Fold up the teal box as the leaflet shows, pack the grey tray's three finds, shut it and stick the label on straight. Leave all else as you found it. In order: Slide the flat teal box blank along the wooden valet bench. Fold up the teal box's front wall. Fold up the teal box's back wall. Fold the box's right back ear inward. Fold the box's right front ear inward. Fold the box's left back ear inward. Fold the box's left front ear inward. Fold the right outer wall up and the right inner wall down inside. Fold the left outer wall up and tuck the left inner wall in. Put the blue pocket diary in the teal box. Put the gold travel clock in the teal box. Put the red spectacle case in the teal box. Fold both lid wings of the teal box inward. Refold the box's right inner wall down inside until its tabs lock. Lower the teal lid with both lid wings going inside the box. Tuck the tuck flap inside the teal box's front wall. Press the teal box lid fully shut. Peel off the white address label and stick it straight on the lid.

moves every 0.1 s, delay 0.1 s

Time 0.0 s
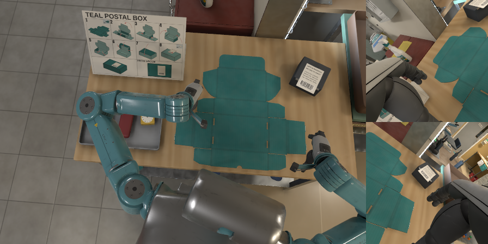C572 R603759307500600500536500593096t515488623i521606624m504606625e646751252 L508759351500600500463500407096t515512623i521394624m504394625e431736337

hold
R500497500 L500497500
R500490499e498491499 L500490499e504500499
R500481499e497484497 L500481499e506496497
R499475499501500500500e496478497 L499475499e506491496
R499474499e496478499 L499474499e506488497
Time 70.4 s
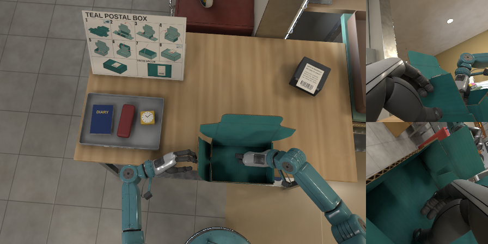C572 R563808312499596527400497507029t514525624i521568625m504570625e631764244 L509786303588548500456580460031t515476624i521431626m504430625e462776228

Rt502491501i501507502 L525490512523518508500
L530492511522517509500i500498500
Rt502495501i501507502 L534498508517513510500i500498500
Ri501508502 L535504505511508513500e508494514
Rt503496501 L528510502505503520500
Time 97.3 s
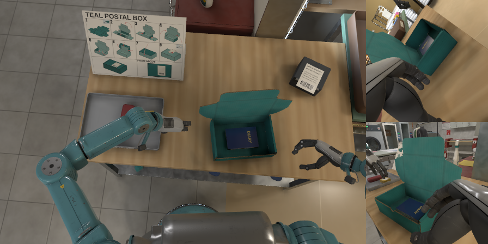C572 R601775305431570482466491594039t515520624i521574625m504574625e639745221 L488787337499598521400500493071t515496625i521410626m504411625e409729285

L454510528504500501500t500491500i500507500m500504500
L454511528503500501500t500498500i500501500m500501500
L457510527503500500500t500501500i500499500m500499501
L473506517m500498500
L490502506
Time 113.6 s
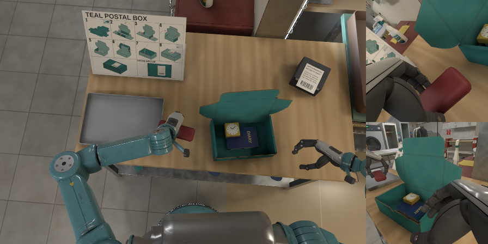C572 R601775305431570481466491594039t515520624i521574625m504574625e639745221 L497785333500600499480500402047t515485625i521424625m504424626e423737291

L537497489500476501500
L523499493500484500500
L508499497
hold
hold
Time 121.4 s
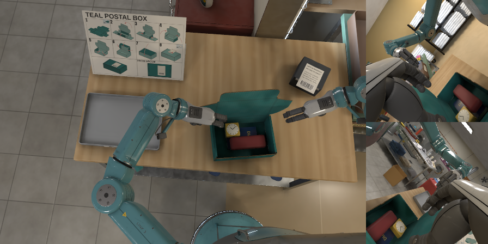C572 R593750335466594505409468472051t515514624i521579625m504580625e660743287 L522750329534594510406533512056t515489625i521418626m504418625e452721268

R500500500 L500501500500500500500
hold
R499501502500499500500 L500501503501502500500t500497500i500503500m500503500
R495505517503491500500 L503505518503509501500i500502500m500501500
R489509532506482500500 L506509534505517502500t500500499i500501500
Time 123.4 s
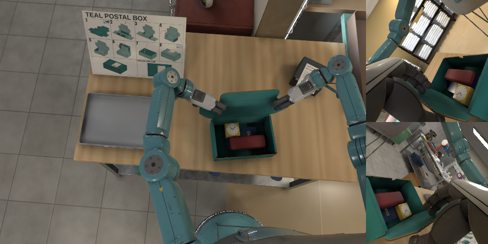C572 R588767354466594503417472452051t515514624i521579625m504580625e639734299 L524767349533594509410529534049t515485624i521421625m504421625e478725286

R499497494492522501500 L502497494492478497500
R498497493492523501500 L503497494492477497500
R496497494491523502500 L505496495492477497500
R493497493491523502500 L507497494492477497500m499501500
R489497493492523501500t503501500 L512497495492477497500t503499500e479497484
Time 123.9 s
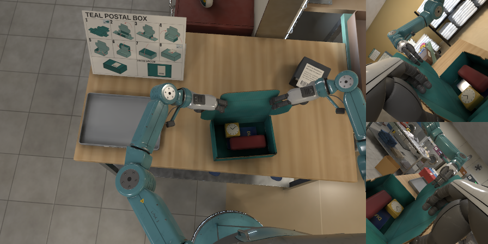C572 R587766351466594503406466493052t513512624i521579625m505579625e650746290 L526766346533594509406534491050t513487624i521421625m505422625e462728276

R484498492492522501500t503502501 L517497495492478497500t504498500
R478498494494516502500t504504501 L523497498495484498500m499498501
R474499496496508502500t504506501m499501501 L526498500497492498500t504495501
R492494497497501509500t502505500i500498500m499500500 L508494499498499490500t501495500i500502500m500501500
R519488498496497519500t500509499i500495500m500498500 L481487496499503480500t500492499i500504499m500503499
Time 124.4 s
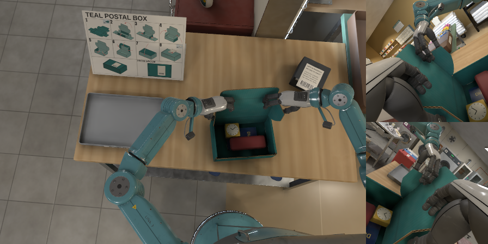C572 R577764348464593503409464522054t516510625i521579625m504580625e652752286 L536765344535593508414536464053t516489625i521421625m504421626e459728273

R534487502491498524500t500513498i499492499m501495499 L464487496496502475500t499497500i500499500m500500499
R535491507485501523500t499501500i500502500m501501500 L464491500490499475500t499498500i500498500
R530497512480503519500m500502500 L468497506484496478500
R525501513478505515500 L473501509481495481500e510515502
R516504512476507509500 L482505509478494486500t500501500e512513505
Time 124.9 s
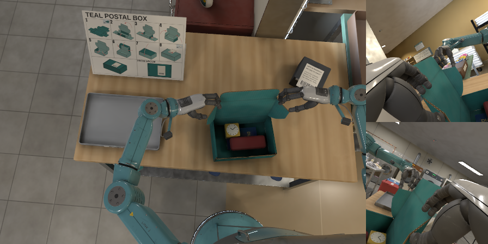C572 R591759350434574487427440533047t515516624i521577625m504579625e654754283 L522759344567574498433560456048t515485624i521421625m504421625e457736268

R508507509474507502500 L491508508474493493500e510506506
R501509508473507498500 L498509507473493498500e506497507
R498510507473507495500 L501510507473493500500
R497511506473507494500 L502511507472493501500
R497511506473507494500 L501511507472493501500
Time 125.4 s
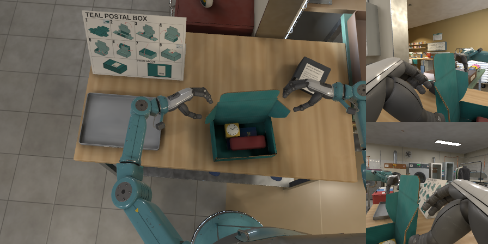C572 R594763354427558463436464569050t515514625i521579625m504580625e652750287 L518763347578557475449536422049t515485624i521421625m504421625e463738272

R497511507473507495500 L501511507473493501500
R497510507474507495500 L502510507474493501500
R498507504483505496500 L501507505482495501500
R500503502493502498500
hold
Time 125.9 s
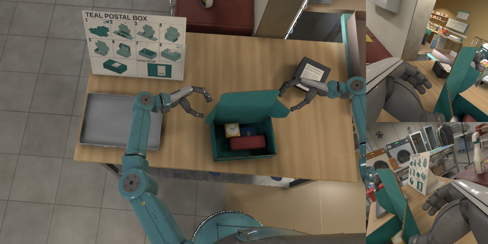C572 R593767356427545449443500582050t515514625i521579625m504580625e649746291 L518767350581545462458500409049t515485624i521421625m504421625e467736277

L500499500500500500500
L500500500
hold
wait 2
R499499499
hold
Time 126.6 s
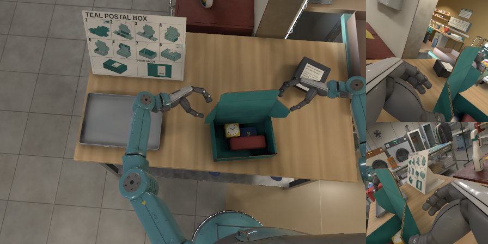C572 R593767356427545449443500582050t515514625i521579625m504580625e649746291 L518767350581545462458500409049t515485624i521421625m504421625e467736277

R500500500
hold
hold
R487499495e503504496 L512500497
R475499490 L525499495
R470499488499500500500 L532499495
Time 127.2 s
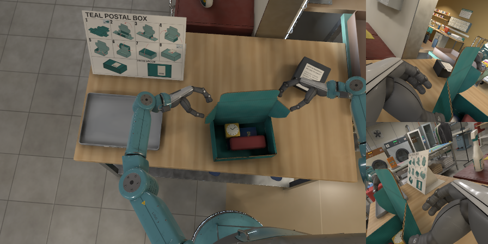C572 R590767355427545449443500582051t515514625i521579625m504580625e650748289 L522767349581545462457500409049t515485624i521421625m504421625e466737276

R471500489501501500500 L531500495501500500500e499501499
R479501482508500501500 L523502486508500500500t501499500
R490503474517500502500 L514503476517500501500
R498506468522500502500t502502499 L508506468522500502500t502497500
R500510467524500502500t502503499 L505510467524500502500t501497500
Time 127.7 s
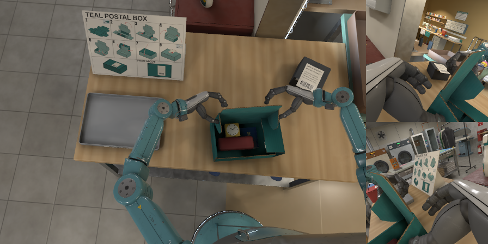C572 R580767346426552457443487581053t514512625i521579625m504580625e655758279 L533768342580552469457513411051t514487624i521421625m504421625e459740267

R501515469525500503500t502503499 L504515469525500502500t502497500
R502518470526500503500 L503518471526500502500
R502522472526500503500t501501500 L503521473526500502500t501498500
R503524476524500502500t501501501 L501524476524500502500i500503500e498525468
R509517487515500501500t500501501 L493517485515500501500
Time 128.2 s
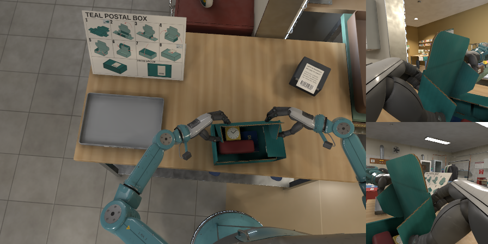C572 R580775333424562481445453569052t516514624i521582625m504580625e660768262 L534775329578562494456547423050t516485624i521418625m504421625e453749252

R516505499506501499500i499496500 L486508494i500506500
R521487513502505495500i499496500 L488502499501501500500
R521473521501511489500t499501500 Lt499499500i500506500
R513464517502517484500t499500500i500499500
R500462507502519482500t499499500i501501500 Li500506500
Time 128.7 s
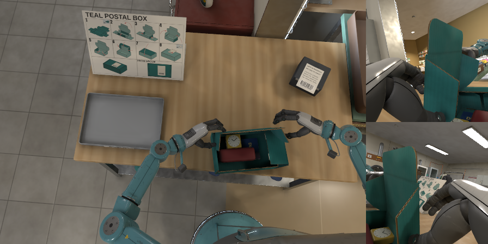C572 R589774334428569496446447566049t516515625i521579625m504580625e666767258 L530779325577563502456556430049t516484624i521419625m504421625e452753246

R487464497503520482500e505485516
R478468492503520482500e484499521
R468474490503519484500
R459480490503518486500 Lt499500500i499506499
R452487488502515488500
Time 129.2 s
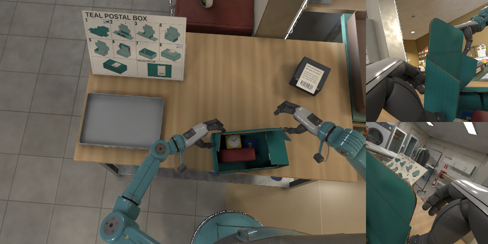C572 R582757334457588520456460580051t514514624i521580626m504580625e665762268 L530779325577563502455556430048t515485624i521422626m504421625e452753246

R449493488502512490500t502500500 Li500502499
R448496487501510491500t501500500 Li500497500
R449496487501510491500e441485525 Lt501500500
R450498485502510491500e445480522 Li500496500
R454501484502509491500e446484513 Lt501501500i500498500
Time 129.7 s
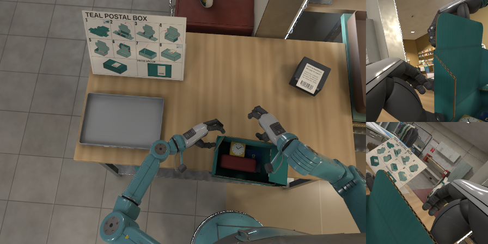C572 R557753328480593530468465588051t515514624i521580626m504580625e633761284 L530779325577563502455556430047t514485624i521424625m504421625e452753246

R469502487501506494500e461492504 Lt501501500
R487501494 Lt501501500
hold
hold
Lt501500500
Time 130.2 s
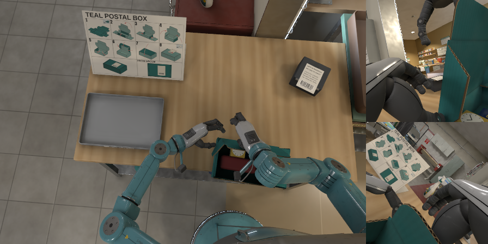C572 R544753323491594533473466590051t515514624i521580626m504580625e617756287 L530779325577563502455556430049t515485624i521422625m504421625e452753246

R500500500 L500500500
hold
L497499501
L487498502
R500500502 L478496503
